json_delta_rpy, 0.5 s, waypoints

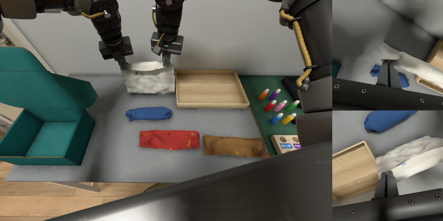R 609 -139 227, 17 0 -98, 39 92 7, 2. L 648 39 213, 17 -6 -98, 0 -100 6, 2. Base. Head -14 55. Camera 120 -17 594, 56 -14 -82, -24 -97 0

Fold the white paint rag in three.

{"right": {"position": {"x": -50.6, "y": 10.9, "z": -40.0}, "rotation": {"roll": 3.6, "pitch": 5.8, "yaw": 0.3}, "grip": 0.03}, "left": {"position": {"x": -49.1, "y": 10.9, "z": -33.9}, "rotation": {"roll": 5.6, "pitch": 5.4, "yaw": 0.9}, "grip": 0.03}}
